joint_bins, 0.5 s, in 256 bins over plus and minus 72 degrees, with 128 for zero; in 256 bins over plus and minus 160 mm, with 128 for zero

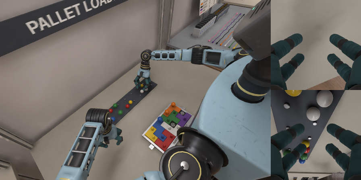R joints 56 30 -63 66 -94 80 12, 534 -131 935, -12 41 -90, -97 -26 1, 33, tips 19 -25 131, 19 24 131, -19 24 131, -19 -24 131. L joints 83 73 -97 127 -100 81 -71, 375 263 1009, 0 0 -100, -58 -81 0, 40, tips 18 28 131, 19 -28 131, -19 -28 131, -19 28 131. Torso joints 813. Base. Camera 92 326 1651, 49 -43 -76, -73 -68 -8

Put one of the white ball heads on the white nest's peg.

128 127 128 127 128 127 127 75 128 128 128 128 128 128 128 128 128 128 128 128 128 128 128 128 128 128 128 91 128 128 128 128 128 128 128 128 128 128 128 128 128 128 128 128
